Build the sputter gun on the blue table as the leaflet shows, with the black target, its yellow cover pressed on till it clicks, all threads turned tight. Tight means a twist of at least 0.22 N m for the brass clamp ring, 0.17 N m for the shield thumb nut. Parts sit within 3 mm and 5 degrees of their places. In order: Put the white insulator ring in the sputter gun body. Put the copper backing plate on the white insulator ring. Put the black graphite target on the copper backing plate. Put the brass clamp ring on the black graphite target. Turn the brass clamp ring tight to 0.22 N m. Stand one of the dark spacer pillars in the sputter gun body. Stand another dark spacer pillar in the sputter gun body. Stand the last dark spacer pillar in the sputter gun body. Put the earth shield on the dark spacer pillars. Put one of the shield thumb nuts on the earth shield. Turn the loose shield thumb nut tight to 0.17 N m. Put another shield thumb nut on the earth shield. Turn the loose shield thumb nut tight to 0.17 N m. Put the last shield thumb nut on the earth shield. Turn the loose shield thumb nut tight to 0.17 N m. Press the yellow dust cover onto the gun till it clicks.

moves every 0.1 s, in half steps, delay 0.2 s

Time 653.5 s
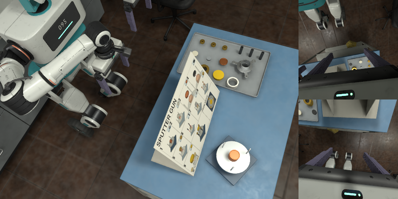C564 R443719378500600500454500411128e384663333 L466714450500600500546500589128e458660524

hold
R500496500 L500494500
R500482500e500482500 L500482500e500482500
R500466500e500464500 L500466500e500464500
R500454500e500454500 L500454500e500456500
R500448500e500454502 L500448500e500454498
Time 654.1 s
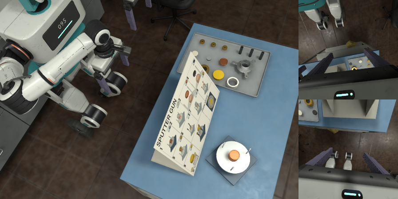C564 R443715378500600500454500411128e384659333 L467710450500600500546500589128e458656524

R500450500e500456502 L500450500e500456498
R500456500e500458500 L500458500e500458500
R500458500e500458500 L500460500e500458500
R500460500e500458500 L500460500e500458500
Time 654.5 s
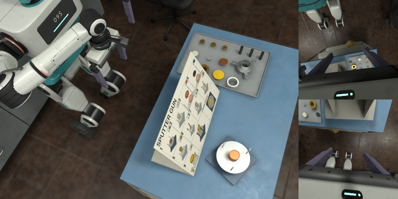C564 R443704378500600500454500411128e384649333 L466700450500600500546500589128e458647523

R500470500e500462498 L500468500e500462502
R500486500e501476498 L500486500e502476501
L500498500
hold
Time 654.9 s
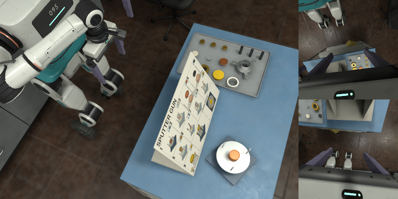C564 R443697378500600500454500411128e384641333 L466693450500600500546500589128e458639524

R500498500
hold
hold
B506500498
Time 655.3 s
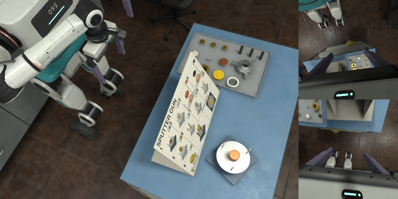C564 R443698378500600500454500411128e384641333 L466693450500600500546500589128e458639524

B518500494
B532500489
B544499485
B554499482
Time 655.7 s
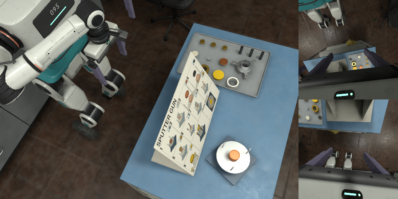C564 R448697374500600499452500412128e389641329 L472693445500600500548500588128e466639519

B559499481
B559499480
B556499481
B549499483
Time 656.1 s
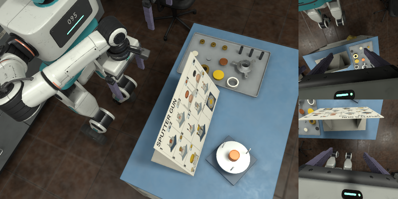C564 R465698356500600500447500415128e403641315 L494693426500600500553500585128e491639500

B539499487
B526500491
B512500495
B502500495
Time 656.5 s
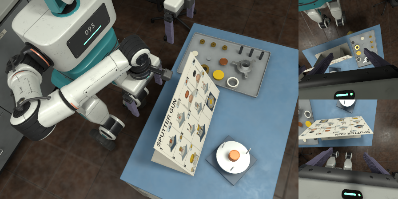C564 R477698343500600500444500417128e413641305 L509693412500600500556500583128e509639486

B499500488
B499500477
B500500466
R499500496 B501500456
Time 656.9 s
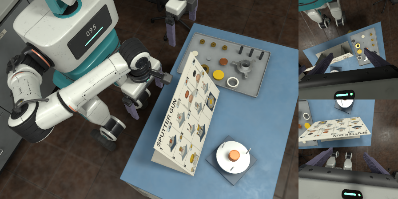C564 R474697340500600500441500420128e409641304 L508693408500600500559500580128e512639481

L499500498 B501500447
B500500439
L499500498 B500500433
B500500428
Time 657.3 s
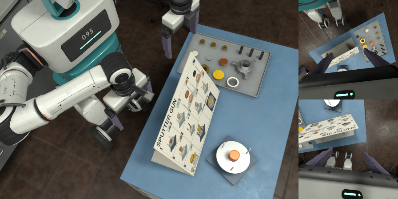C564 R461698329500600500429500430128e391641304 L505693390500600500571500570128e520639463

B500500424
B500500422
B500500421
B500500422
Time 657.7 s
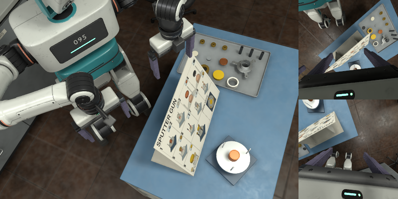C564 R438697318500600500415500448128e365641309 L496693367500600500585500552128e526639434

B500500424
B500500427
B500500432
B500500438
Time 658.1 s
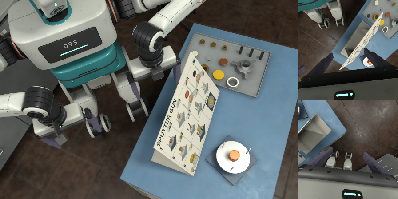C564 R414697311500600500405500469128e340641320 L481693346500600500595500531128e526639405

B500500446
B500500455
B500500464
B500500474
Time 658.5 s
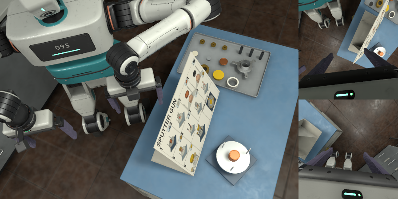C564 R395697310500600500401500485128e324641331 L467693334500600500599500515128e521639384

R502500501 L502500501 B500500485
hold
hold
hold
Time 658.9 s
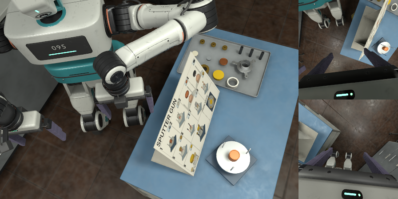C564 R389697311500600500400500490128e319641335 L462693330500600500600500510128e519639377

hold
hold
E510500
E534501
E566502
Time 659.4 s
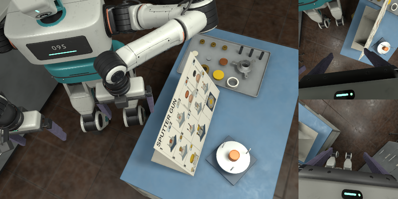C564 R390697311500600500400500490128e319641335 L463693330500600500600500510128e519639378

E599503
E624504
E640505
E642505
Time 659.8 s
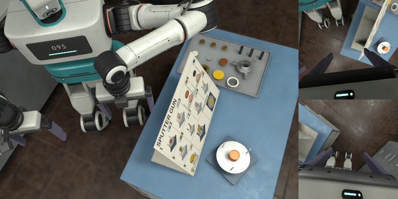C564 R390697311500600500400500490128e319641335 L463693330500600500600500510128e519639378

E632504
E610503
E578502
hold
